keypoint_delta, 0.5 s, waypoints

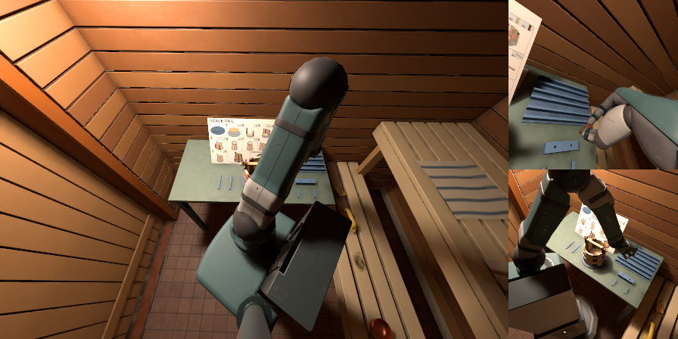R 273 696 533, 1 100 0, 59 -1 81, 1, tips 15 35 123, 16 59 124, 7 44 64. Base. Head -55 56. Camera 1746, 0 83 56, 100 0 0

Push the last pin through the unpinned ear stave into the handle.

R365499514504499499491500496t500507498i501493498m500500500 B500500500
